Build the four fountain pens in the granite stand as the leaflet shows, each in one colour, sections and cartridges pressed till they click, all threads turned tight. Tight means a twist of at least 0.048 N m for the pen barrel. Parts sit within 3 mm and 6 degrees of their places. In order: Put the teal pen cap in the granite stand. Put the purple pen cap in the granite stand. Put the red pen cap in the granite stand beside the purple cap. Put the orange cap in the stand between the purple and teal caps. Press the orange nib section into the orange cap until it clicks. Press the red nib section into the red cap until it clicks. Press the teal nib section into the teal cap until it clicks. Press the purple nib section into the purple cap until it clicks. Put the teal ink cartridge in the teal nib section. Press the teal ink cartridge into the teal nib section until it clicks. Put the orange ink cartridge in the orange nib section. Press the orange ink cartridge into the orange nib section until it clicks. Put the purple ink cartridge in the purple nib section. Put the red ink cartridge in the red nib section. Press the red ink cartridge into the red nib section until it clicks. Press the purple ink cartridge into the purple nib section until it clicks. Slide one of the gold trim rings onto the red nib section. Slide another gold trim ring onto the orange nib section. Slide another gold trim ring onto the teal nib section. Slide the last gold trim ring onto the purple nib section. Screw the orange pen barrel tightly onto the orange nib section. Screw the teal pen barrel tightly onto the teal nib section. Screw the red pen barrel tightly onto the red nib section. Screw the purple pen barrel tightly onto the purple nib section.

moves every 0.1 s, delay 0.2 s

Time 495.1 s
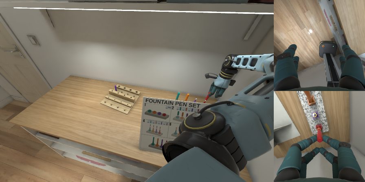C542 R621616368501600500550500587010t518488631i519514631m481506630r481494630e597535299 L381576270500600500570500571112t519566631i519434631m481434631r481566631e391534195 E454541

R500508498
R500511499
R500512499
R500512499
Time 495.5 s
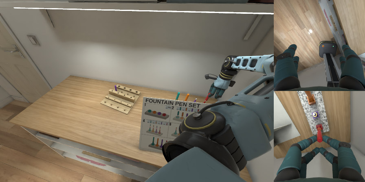C542 R621618367501600500550500587010t518488631i519514631m481506630r481494630e598536300 L381576270500600500570500571112t519566631i519434631m481434631r481566631e391534195 E454541

R500511498500504500500
R498509495500524500500
R495506493500547501500
R492503492501563500500
